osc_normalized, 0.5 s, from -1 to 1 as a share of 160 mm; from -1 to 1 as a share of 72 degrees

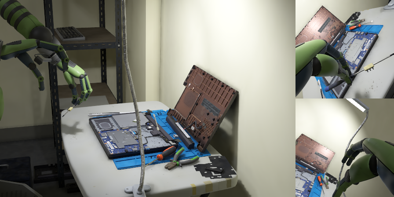R 379 -550 300, 64 0 -77, 77 0 64, 74, tips 15 -4 144, 23 85 144, 6 85 144. L 463 -306 141, 8 9 -99, -89 46 -3, 4, tips 15 -32 146, 23 -50 143, 6 -51 144. Camera 354 -1687 597, 25 92 -31, 97 -26 0

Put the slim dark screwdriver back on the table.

[0.000, 0.000, 0.000, 0.000, 0.000, 0.000, -0.27, 0.000, 0.000, 0.000, 0.000, 0.000, 0.000, 0.000, 0.000, 0.000, 0.032, -0.098, -0.349, -0.058, 0.044, 0.277, 1.00, -0.007, 0.003, -0.001, 0.000, 0.000, 0.000, 0.000, 0.000, 0.000]
